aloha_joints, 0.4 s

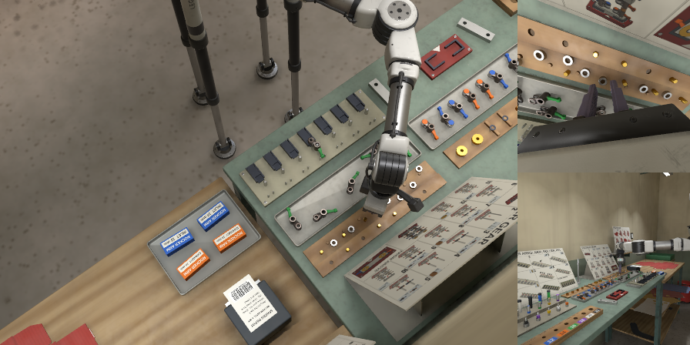R joints -45 86 91 80 -86 -88 -79, 830 50 894, -1 0 -100, 69 -72 0, 24. Torso joints 678. Base. Camera 1161 -326 2236, -36 10 -93, 40 92 -5
[-0.788, 1.497, 1.593, 1.403, -1.508, -1.541, -1.381, 0.22, 0.678, 0.000, 0.000, 0.000]

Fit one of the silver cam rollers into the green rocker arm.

[-0.788, 1.469, 1.605, 1.394, -1.483, -1.524, -1.447, 0.31, 0.678, 0.000, 0.000, 0.000]
